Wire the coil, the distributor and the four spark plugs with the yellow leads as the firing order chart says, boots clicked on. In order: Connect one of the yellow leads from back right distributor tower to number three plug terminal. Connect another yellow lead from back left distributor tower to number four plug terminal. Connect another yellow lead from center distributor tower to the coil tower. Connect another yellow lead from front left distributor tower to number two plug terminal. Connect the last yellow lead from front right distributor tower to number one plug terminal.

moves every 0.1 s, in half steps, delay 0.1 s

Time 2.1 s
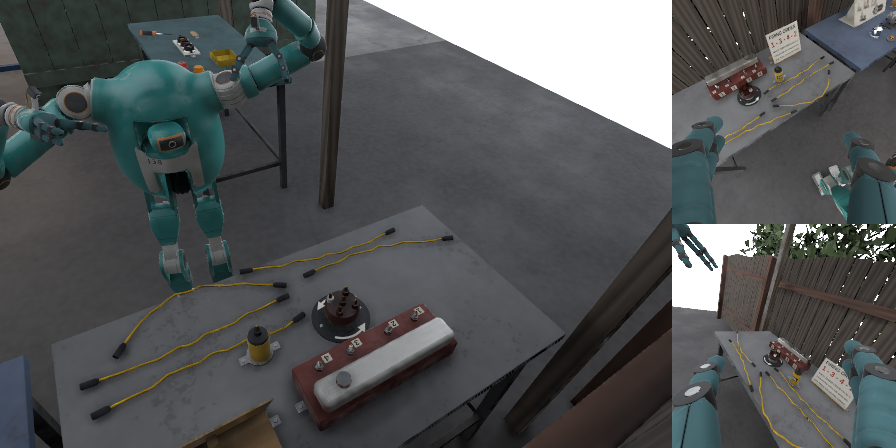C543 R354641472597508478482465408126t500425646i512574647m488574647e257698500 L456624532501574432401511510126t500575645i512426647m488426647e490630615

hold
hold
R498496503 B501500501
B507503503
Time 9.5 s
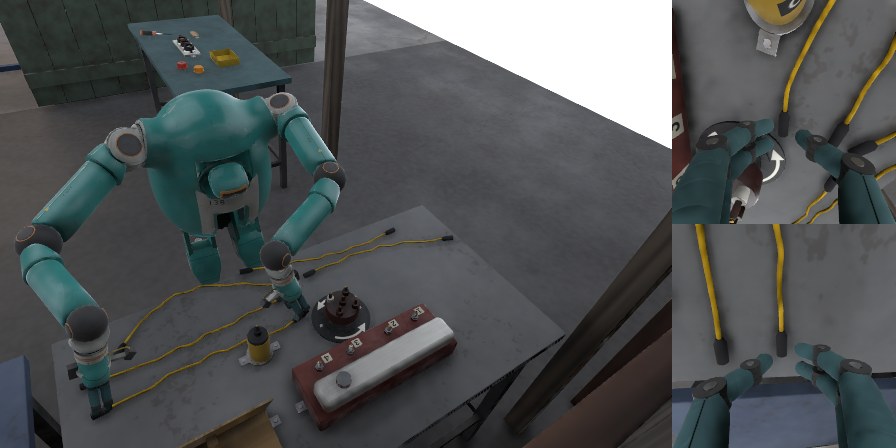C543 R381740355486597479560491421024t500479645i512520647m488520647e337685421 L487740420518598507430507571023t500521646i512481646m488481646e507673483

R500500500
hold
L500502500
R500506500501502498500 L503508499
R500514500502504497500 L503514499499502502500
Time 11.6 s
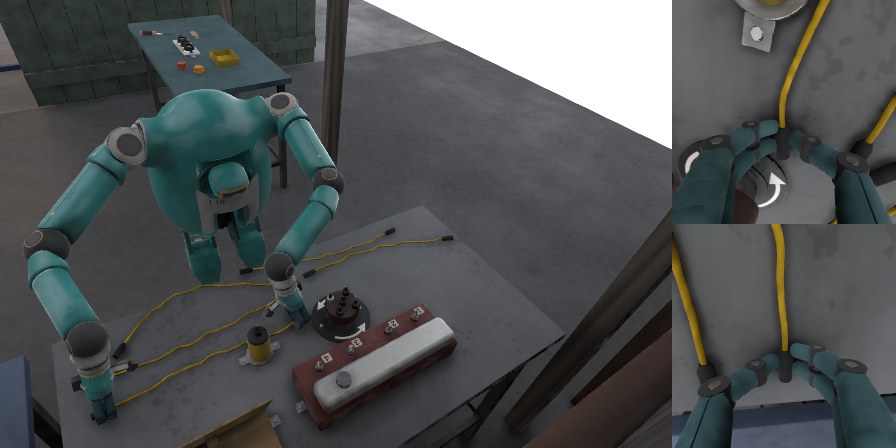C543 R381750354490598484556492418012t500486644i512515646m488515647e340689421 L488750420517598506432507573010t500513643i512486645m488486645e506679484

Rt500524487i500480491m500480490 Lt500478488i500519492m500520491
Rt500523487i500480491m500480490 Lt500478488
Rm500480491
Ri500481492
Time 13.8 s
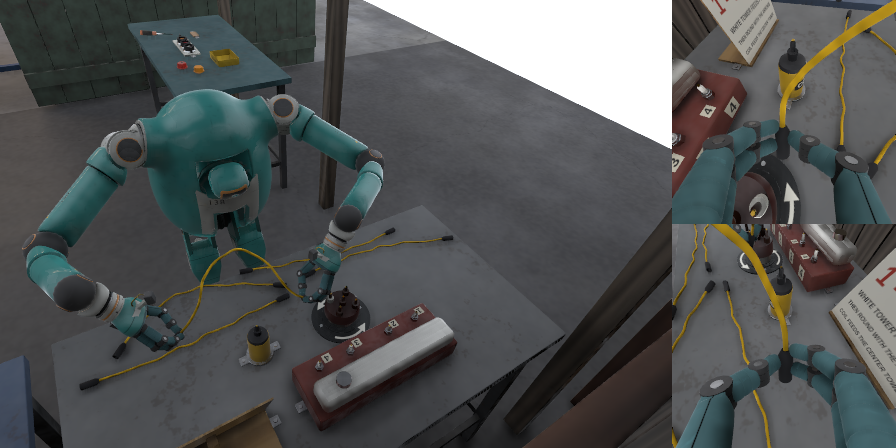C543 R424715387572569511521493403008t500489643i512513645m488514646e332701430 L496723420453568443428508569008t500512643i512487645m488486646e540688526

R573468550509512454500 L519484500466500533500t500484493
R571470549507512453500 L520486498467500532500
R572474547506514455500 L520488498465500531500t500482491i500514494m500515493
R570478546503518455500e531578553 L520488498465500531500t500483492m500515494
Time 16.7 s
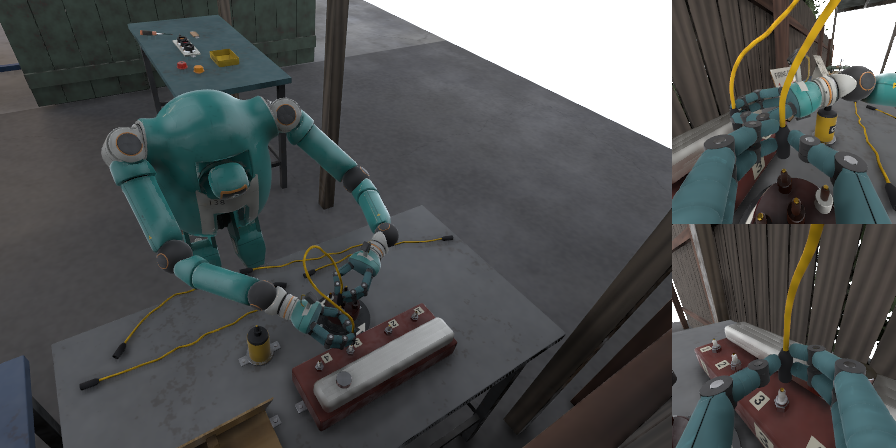C543 R523719389593516467468493406008t500489643i512513645m488514646e403717444 L519717417446514417417508556008t500512644i512487646m488486646e532713538

R499510502502500501500 L501512503503494499500
R499508502501500503500 L499510502501494498500
R499508502 L499508502501494498500
R501508503502500501500 L501510503503494499500
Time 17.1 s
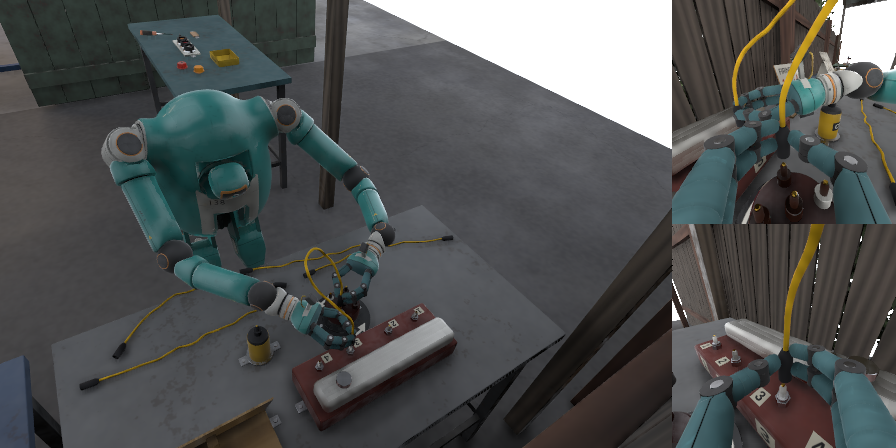C543 R522721389593517467468493406008t500489643i512513645m488514646e403717445 L519720418450516415415508551008t500512644i512487646m488486646e532713540

R502508501502500501500 L501510503
R502508501 L501512503503496499500
R500510500 L499512502
R500512500 L500510500500498500500
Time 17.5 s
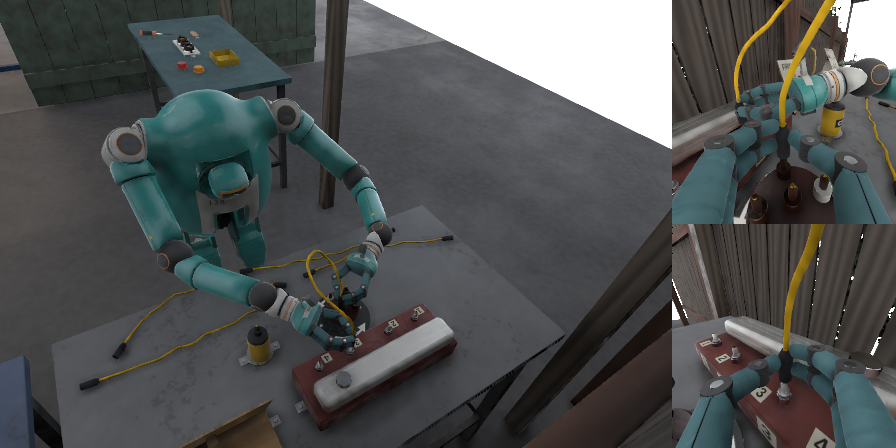C543 R523722390593518467468494405008t500489643i512513645m488514646e403717445 L519722418453518414413507549008t500512644i512487646m488486646e532714542

R500512500 L499510497
R500510500 L498510499
R500510500 L500512500
R500512500 L500512500
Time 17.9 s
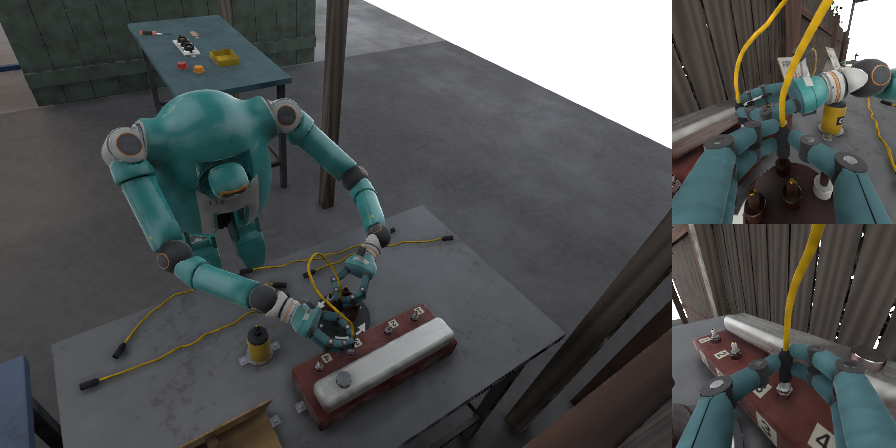C543 R523725390593518467468494406008t500489643i512513645m488514646e403717445 L519724418453517413413508549008t500512644i512487646m488486646e531715542

R501512498 L500512500
R501512498 L500512500
R500516500501500503500 L500516500t500480490i500516493m500517493
R500518500 L498520499t500478488i500518491m500519491
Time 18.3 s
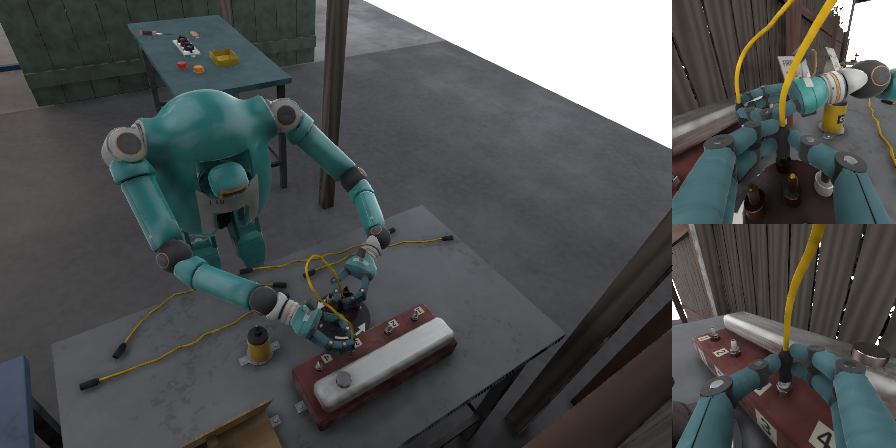C543 R523726390593518467468493406008t500489643i512513645m488514646e403717444 L519726418453517413413508549008t500512644i512487646m488487646e530716541

R501522498 L498522499t500476486i500521490m500521490
R499522497 L501522498
R499526497 L501526498
R501530498 L501528498t500476487
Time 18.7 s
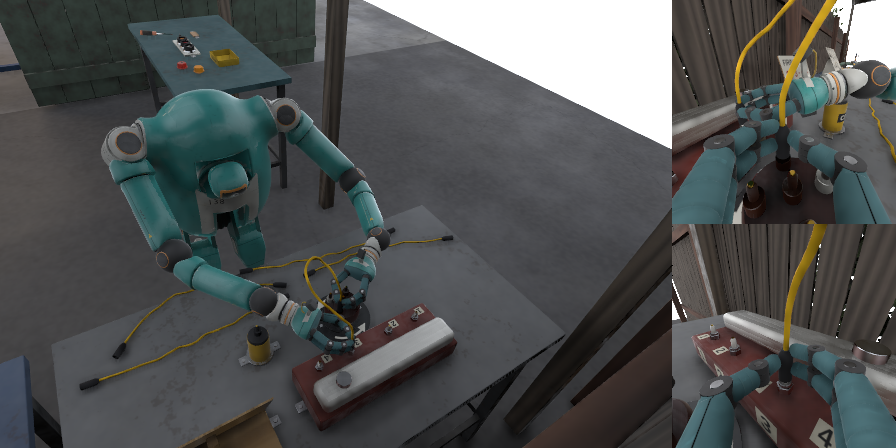C543 R523727390593517467468493406008t500489643i512514645m488514646e403716444 L519727418453516413413508548008t500512643i512487646m488487646e529717541

R502504497502500501500 L502502497500500500500
L502502497503500499500
R502502497501500503500
hold
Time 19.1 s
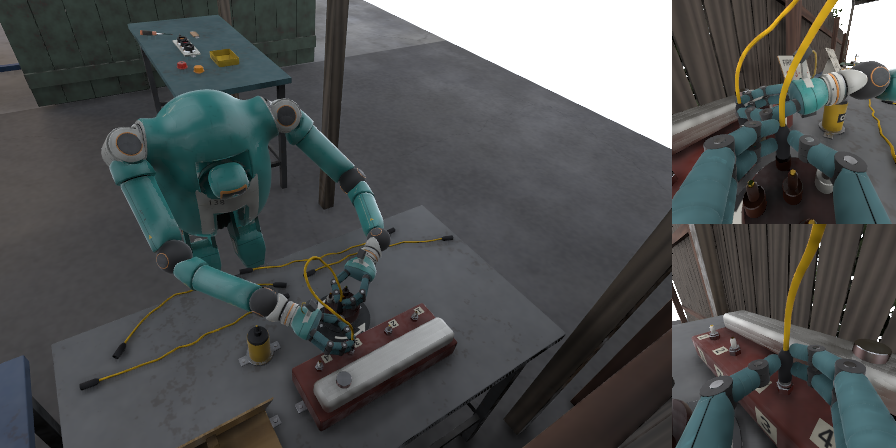C543 R523727390593517467468493406008t500489643i512514645m488514646e403717444 L519727418453516413413508549008t500512643i512487646m488487646e529717541

R501504498
hold
L499504497
R501502498502500501500 L498502499503500499500
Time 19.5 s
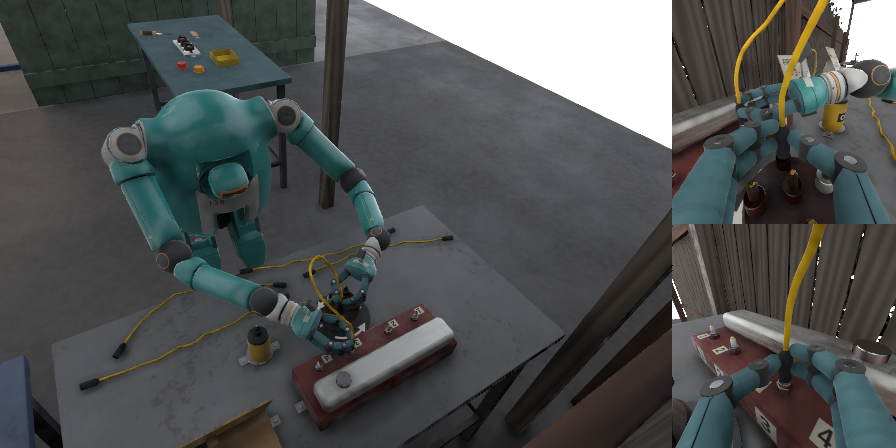C543 R523727390593518467468493406008t500489643i512513645m488514646e403717444 L519727418453517413413508548008t500512643i512487646m488487646e529717541

L498500499
R500500500 Lt500477488i500519491m500520491
Lt500482492i500515494m500516494
Lt500484492i500514494m500515494
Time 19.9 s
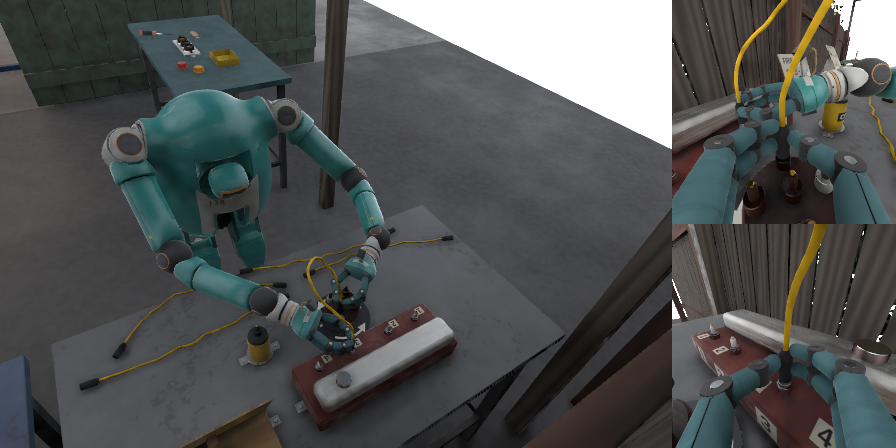C543 R523727390593518467468494406008t500489643i512513645m488514646e403717444 L519727418453518413413508549008t500512644i512487646m488487646e530716542

Lt500482491i500515493m500516493
hold
Lt500481490i500516493m500517493
Lt500479489i500518492m500518492
R501504498 L501504498t500475486i500521490m500521490
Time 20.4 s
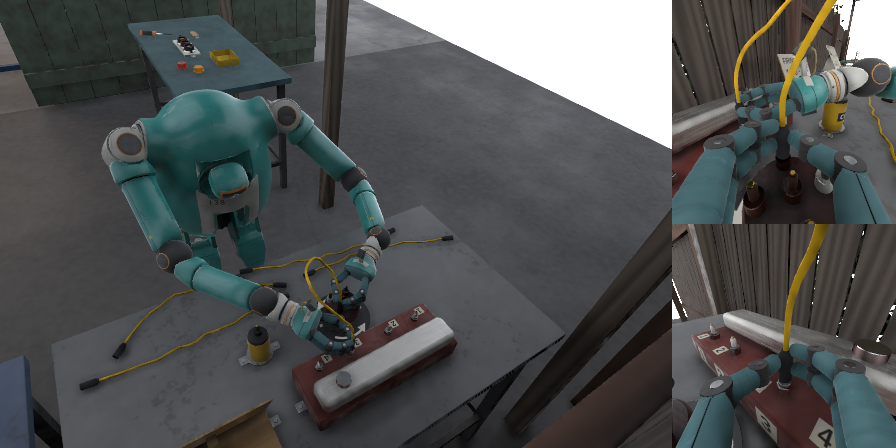C543 R523727390593518467468494406008t500489643i512513645m488514646e403717444 L519727418453518413413508549008t500512644i512487646m488487646e530716542

R501508498 L501508498
R498512499 L499512497
R498518499 L498518499
R501522498501500503500 L500522500
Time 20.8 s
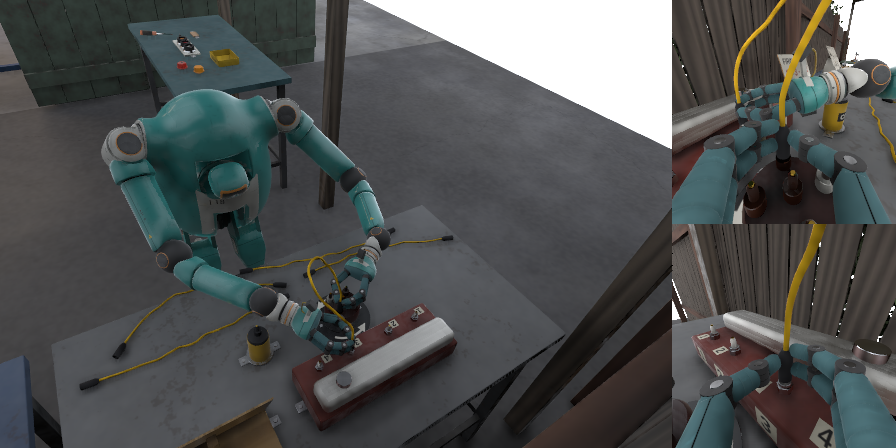C543 R523727390593517467468494406008t500489643i512514645m488514646e403717444 L519727418453517413413508549008t500512644i512487646m488487646e529716541

R501526498 L501526498
R501530498 L501530498
R499536497 L501534498
R499540497 L501538498
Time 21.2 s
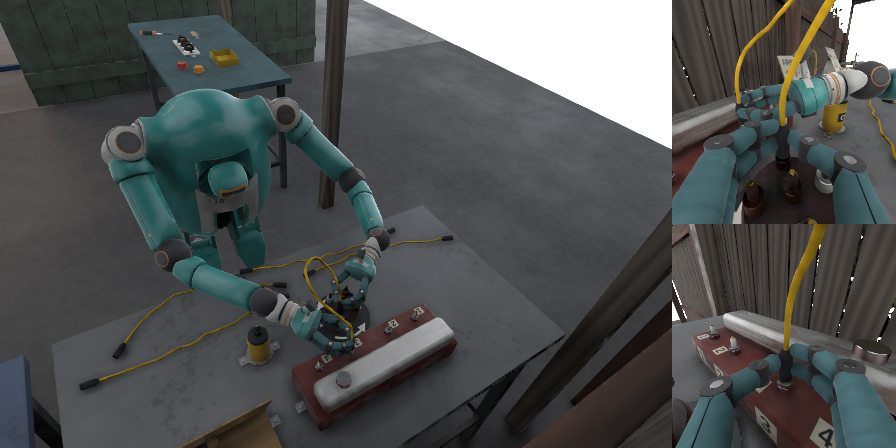C543 R523727390593516467468493406008t500489643i512514645m488514646e403716443 L519727418453516413413509548008t500512644i512487646m488487646e528717541

R505504496502500501500 L503504495502500501500
R504496498502500504500 L502496497503500499500
R502498497501500503500
hold
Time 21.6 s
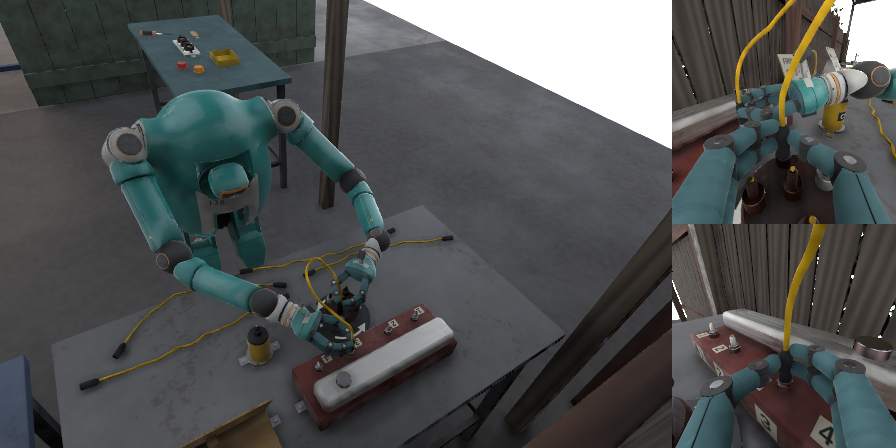C543 R523728390593518467468494406008t500489643i512514645m488514646e403717444 L519728418453517413413508549008t500512644i512487646m488487646e529718541

hold
hold
R500498500501500503500 L499498497502500501500
R500496500 L499496497
hold
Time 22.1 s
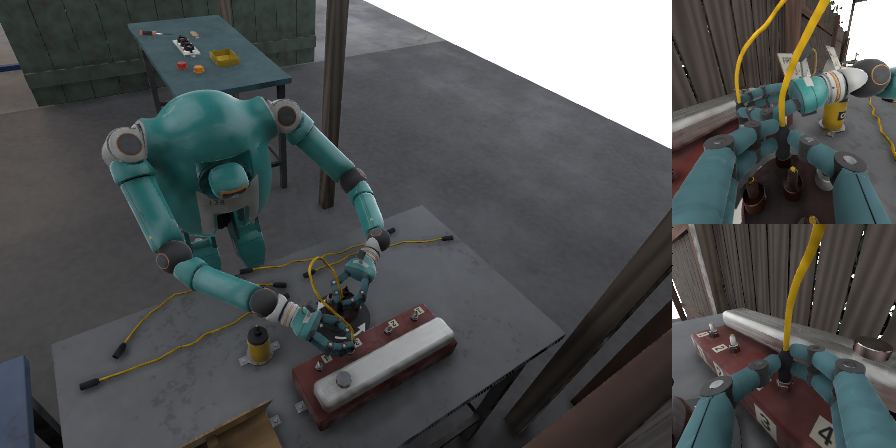C543 R523728390593519467468493405008t500489643i512513645m488514646e403717444 L519728418453518413413507549008t500512644i512487646m488487646e530717542

hold
R500500500500500500500 L500500500500500500500
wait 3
Rt500521489i500482492m500481491 Lt500477487i500519491m500520491
R500498500t500511495i500489496m500489495 L498498499t500487494i500511495m500511495
Rt500498501i500501500m500500499 Lt500502500i500499499m500499499
R500498500499500497500t500491503i500506501m500506501 Lt500509502i500493501m500494501
Rt500490503i500507501m500507501 Lt500509502i500493501m500493501
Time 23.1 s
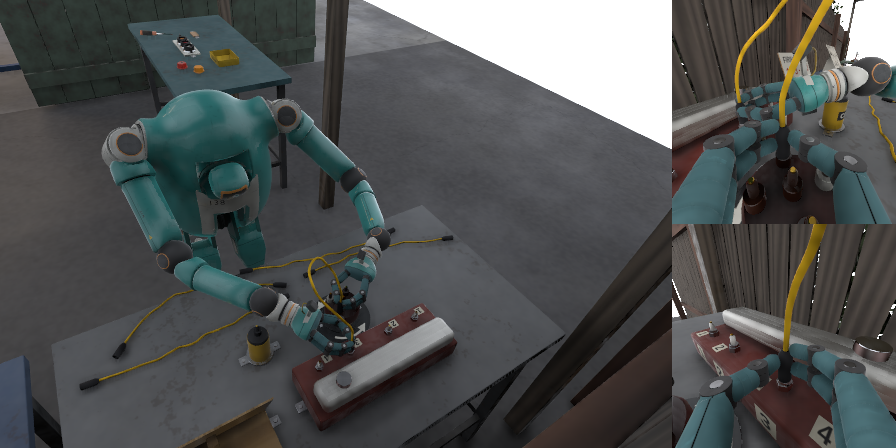C543 R523728390593519467468493405011t500486643i512514646m488515646e402717444 L519727418453518413413507549011t500514644i512486646m488485646e530716542

Rt500491502m500506501 L498504499t500509502i500494501m500494501
Rt500497500i500502500m500502500 Lt500503500m500497500
L500506500500500500500i500499500m500499500
R496500502t500502500 L501500503t500499500m500501500
